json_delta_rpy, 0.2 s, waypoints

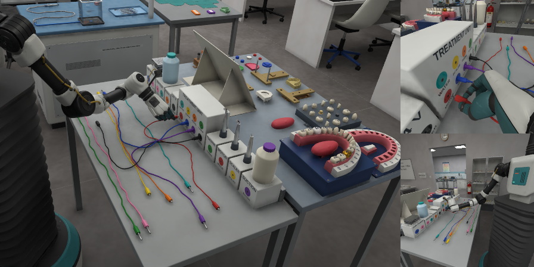R 426 -596 52, 44 -41 -80, -68 -73 0, 2, tips 18 34 125, 16 58 126, 7 45 63, -10 43 56, -22 42 51. Base. Camera -1025 -1059 1022, 80 18 -57, 28 -96 9

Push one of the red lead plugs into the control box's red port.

{"arm": {"position": {"x": 0.7, "y": -1.8, "z": -2.0}, "rotation": {"roll": -0.1, "pitch": 0.0, "yaw": 0.2}, "grip": 0.00, "thumb": {"thumb_x": 0.5, "thumb_y": 11.1, "thumb_z": -3.2}, "index": {"index_x": 1.8, "index_y": -11.8, "index_z": -3.9}, "middle": {"middle_x": 0.0, "middle_y": 0.0, "middle_z": 0.1}, "ring": {"ring_x": -0.3, "ring_y": -0.6, "ring_z": -0.1}, "little": {"little_x": 0.6, "little_y": -0.3, "little_z": 0.1}}}
